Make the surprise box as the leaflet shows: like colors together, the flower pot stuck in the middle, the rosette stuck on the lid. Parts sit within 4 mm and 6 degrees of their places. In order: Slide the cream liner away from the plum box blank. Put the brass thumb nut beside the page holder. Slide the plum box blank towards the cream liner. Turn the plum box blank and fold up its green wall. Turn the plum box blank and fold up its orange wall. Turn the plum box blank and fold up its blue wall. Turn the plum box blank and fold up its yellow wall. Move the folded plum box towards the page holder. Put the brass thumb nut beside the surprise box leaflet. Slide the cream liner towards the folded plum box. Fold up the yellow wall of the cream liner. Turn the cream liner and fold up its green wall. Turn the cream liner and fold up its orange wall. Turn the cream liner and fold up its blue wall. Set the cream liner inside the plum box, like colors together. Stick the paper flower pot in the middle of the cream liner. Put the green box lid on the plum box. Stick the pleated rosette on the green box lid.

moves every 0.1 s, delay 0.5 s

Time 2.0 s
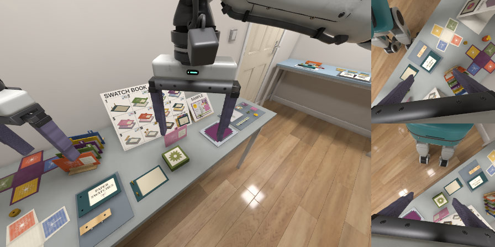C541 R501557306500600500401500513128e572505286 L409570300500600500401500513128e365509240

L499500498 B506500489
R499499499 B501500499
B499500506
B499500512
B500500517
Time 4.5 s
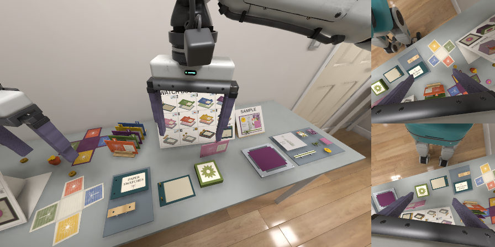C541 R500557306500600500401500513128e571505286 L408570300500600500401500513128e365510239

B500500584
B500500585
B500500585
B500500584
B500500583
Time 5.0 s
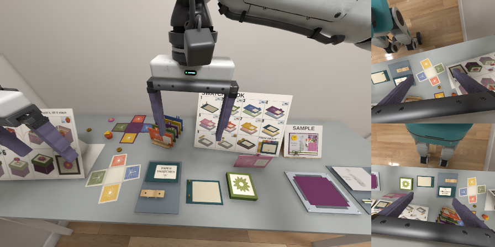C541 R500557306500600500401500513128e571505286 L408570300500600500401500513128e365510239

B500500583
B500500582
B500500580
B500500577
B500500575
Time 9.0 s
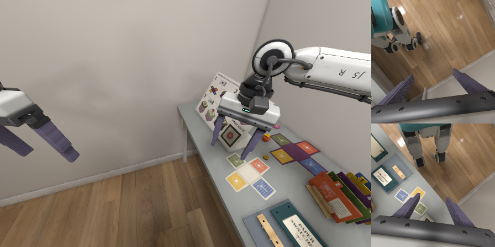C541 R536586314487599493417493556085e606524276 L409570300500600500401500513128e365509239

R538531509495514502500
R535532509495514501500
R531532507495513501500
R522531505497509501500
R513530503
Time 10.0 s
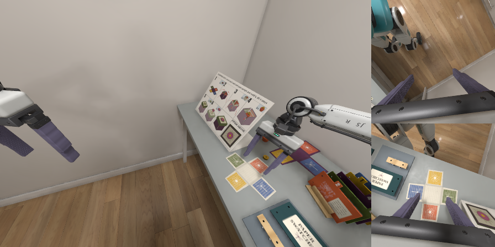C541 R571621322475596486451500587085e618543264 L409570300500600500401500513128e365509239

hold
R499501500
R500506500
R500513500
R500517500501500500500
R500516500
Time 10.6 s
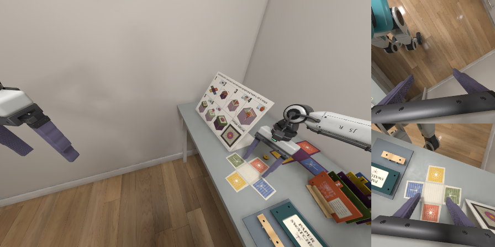C541 R572625323476596486451500587085e618543265 L409569300500600500401500513128e365509239

R500512500
R500506500
R500503500
hold
hold
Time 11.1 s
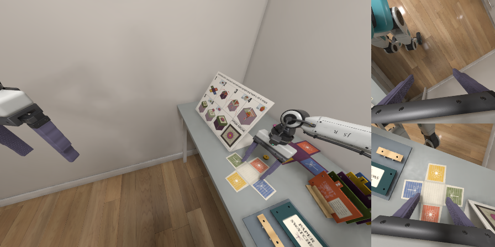C541 R572631323476596487451500587085e617546265 L409569300500600500401500513128e365509239

R497502499500501500500
R493503497500503500500
R485503494500506500500
R477504492500510500500
R472504492500513501500
R469504493500514501500
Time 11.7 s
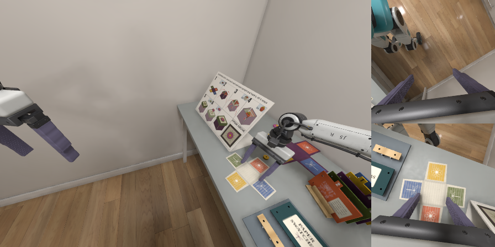C541 R571632323476596487451500587085e617546266 L409569300500600500401500513128e365509239

R467504496500515501500
R466504499500516501500
R467504503500517501500
R468504508500519500500e488500513
R471504512500520500500e486499515
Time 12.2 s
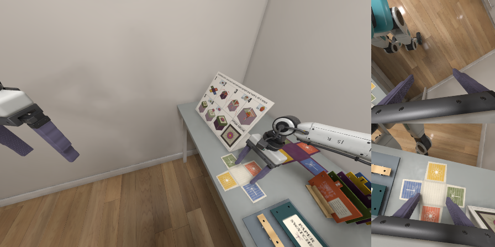C541 R560632320475596492469500595085e617546266 L409569300500600500401500513128e365509239

R474504516500520501500
R478504520500520501500
R479504523500519501500
R481504526500517500500
R483504528500514500500
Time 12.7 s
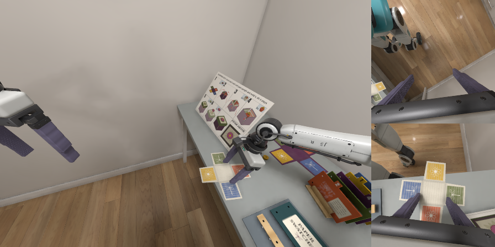C541 R543633323474596500501500600085e611547272 L409570300500600500401500513128e365509239

R486504530501511500500
R487504531501508501500
R488504532
R489504531500501500500
R490504530
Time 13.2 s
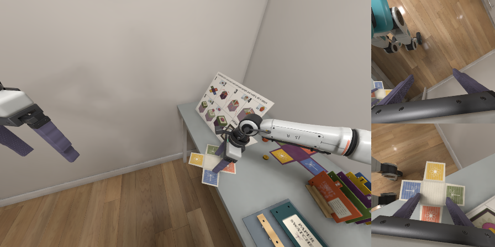C541 R532633336475596509533500594085e601547281 L409570300500600500401500513128e365509239

R491504528
R492504526
R493504523
R493504520
R494504518
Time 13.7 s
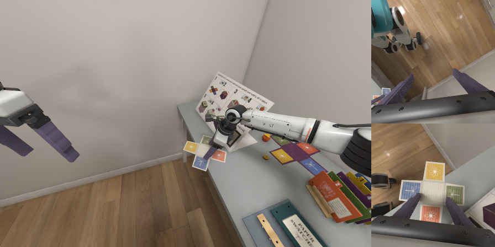C541 R526633353475596511540500592085e587550288 L409569300500600500401500513128e365509239

R495504516
R496504512
R497504507
hold
R499504501
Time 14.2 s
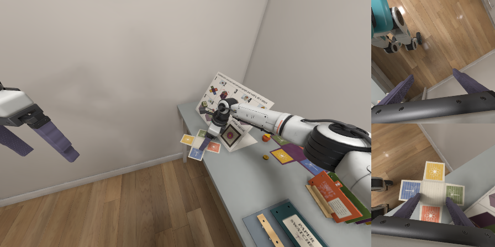C541 R522633365475596511540500592085e573552293 L409569300500600500401500513128e365509239

hold
hold
R500500501
R500495500
R502486498
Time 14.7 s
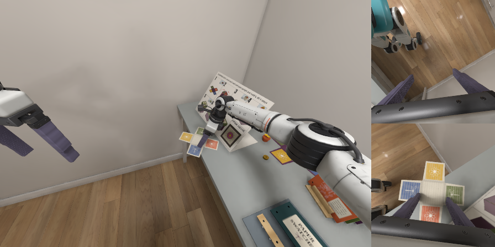C541 R521633369475596511540500592085e567553294 L409569300500600500401500513128e365509239

R507478494500500499463
R516477487499498496500
R525478479498496492500
R532482472497495489500
R537487468497494488500
R540494466496494489500e530483489
R541498465495494489500
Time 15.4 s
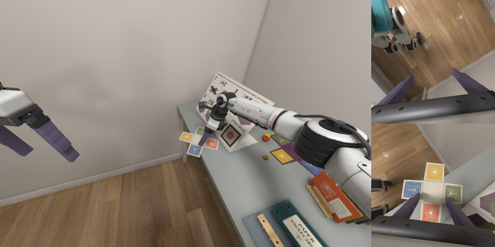C541 R523626367477597511540499592085e574547293 L409569300500600500401500513128e365509239

R541500465496494489500
R540500465496495489500
R541500467495495489500
R542500472495495489500
R544500483496496492500
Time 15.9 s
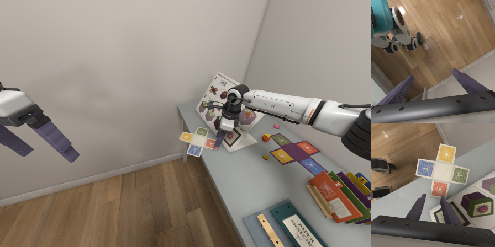C541 R542619350495600505530497595048e591538287 L409570300500600500401500513128e365510239

R545500494497498496500
R547500505
R547501512
R544503514
R539506513
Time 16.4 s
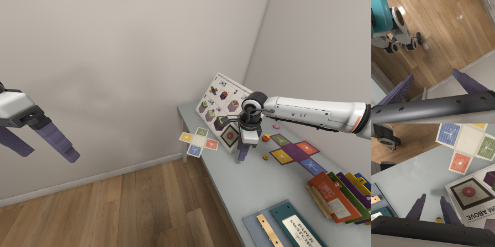C541 R567619333516599498519499598048e604534279 L409570300500600500401500513128e365510239

R529512509
R518517506
R508516503e498504502 Le501500500
R502512501
R500506501
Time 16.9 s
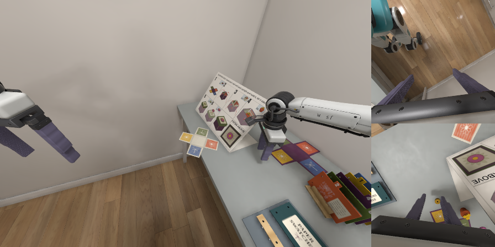C541 R590620337517599497519500598048e610536274 L409570300500600500401500513128e365510239

hold
hold
hold
R500503500
R500507500
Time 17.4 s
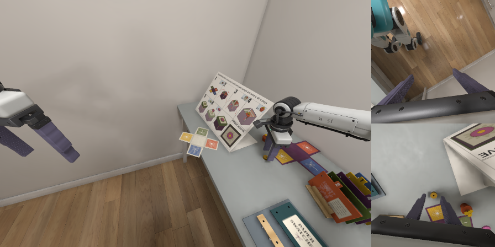C541 R597627339517598497519500598048e610538274 L409570300500600500401500513128e365509239

R500511501
R501512501
R501510500
R500506500
R499503500
R500501500
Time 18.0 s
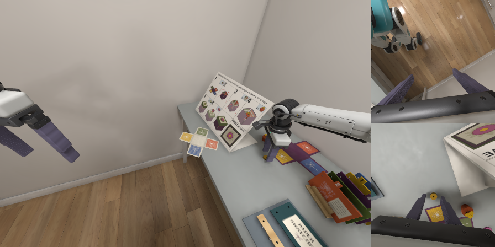C541 R597629340517598497519500598048e609540275 L409570300500600500401500513128e365509239

R500500500
R500499500500500500472
hold
hold
hold
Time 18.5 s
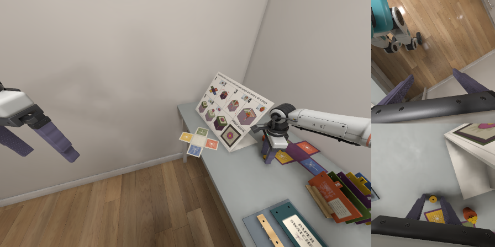C541 R597633340517598497519500598048e609541275 L409570300500600500401500513128e365509239

hold
hold
hold
hold
hold
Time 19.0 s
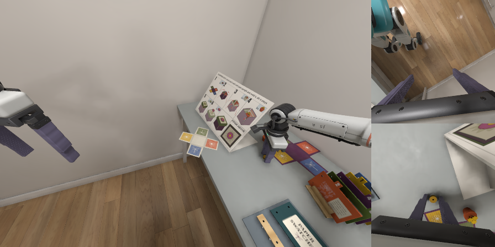C541 R597633340517598497519500598024e609541275 L409570300500600500401500513128e365509239

hold
R500495500
R501490498
R502484491
R505481481
R509485469
R511492459
R512496454
R513498452
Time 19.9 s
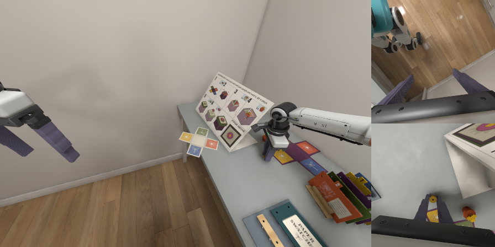C541 R597630339517598497519500598024e611539273 L409570300500600500401500513128e365509239

R513500451
R513501452
R513502453
R512503453
R510508459
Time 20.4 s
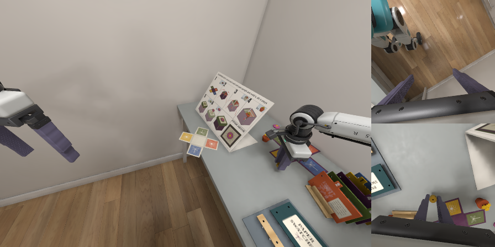C541 R602624319517598498518499598024e625536254 L409570300500600500401500513128e365509239

R508514467
R506517480
R503516491499500500500
R501511498
R500506500
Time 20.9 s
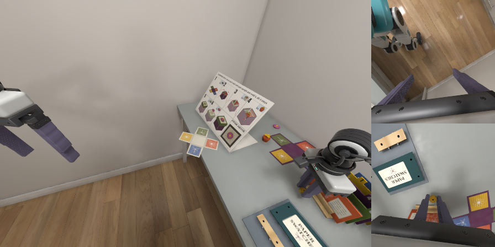C541 R609626291517598498519499598024e633538230 L409570300500600500401500513128e365509239

R500503500
R500501500
hold
hold
R500501500500500500518
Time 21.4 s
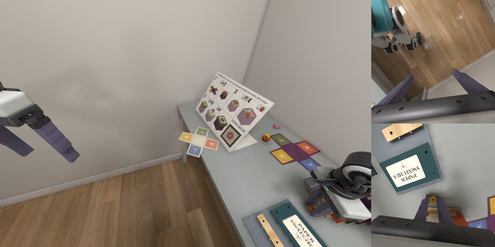C541 R611633285517598496519500598024e633540226 L409570300500600500401500513128e365509239

hold
hold
hold
hold
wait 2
R500499500
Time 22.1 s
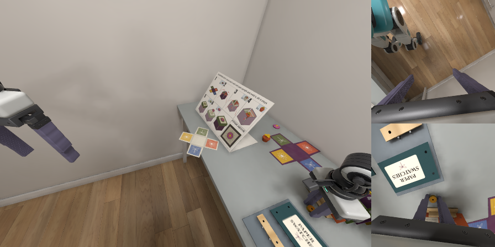C541 R611633285517598497519500598042e633540226 L409570300500600500401500513128e365509239

R500493500
R500482500
R500475500
R500475500
R500483500
R500493499
R500498500
hold
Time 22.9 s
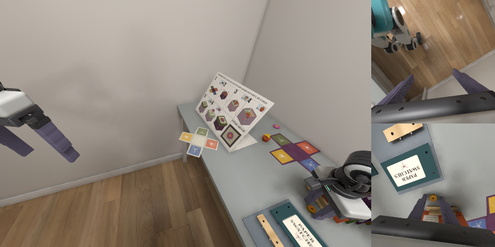C541 R611628285517598497519500598042e634539224 L409570300500600500401500513128e365509239

hold
hold
L500501503501499500500
L499503507503498500500
L498506512506497500500
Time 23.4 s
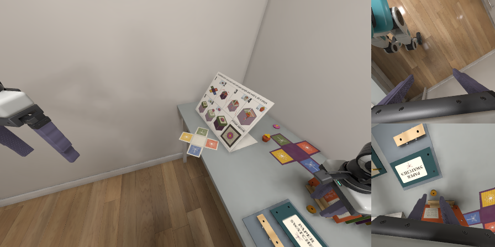C541 R611622285517598497519500598042e634539223 L409570300500600500401500513128e365509239

L498507518508496499500
L498508523510496499500
L498509528512495499500e499505499
Re500498500 L499509532514494499500
R500500500 L499507535516494498500
L501506539518496497500
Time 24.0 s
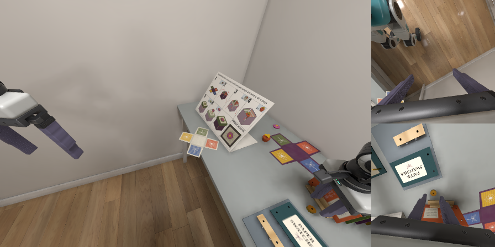C541 R611622285517598497519500598042e634539223 L408572305500600508400500509128e364512239

L505504542520497496500
L510500543522498495500e496516499
L515495542523500493500e497517500
L522491540523502491500e497516501
L531487537524505490500e496515501
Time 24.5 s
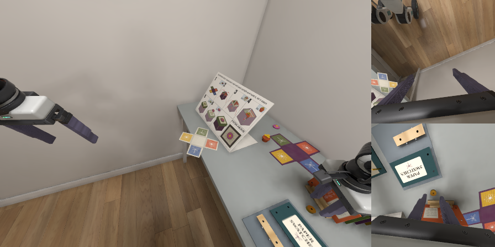C541 R611622285517598497519500598042e634539223 L408577323502594535400502499128e363516239

L541484530524509489500e497515503
L549480522523513489500e497514504
L554479512523517491500e499517507
L554481504523521497500e499518508
L549485498524524506500e500515509
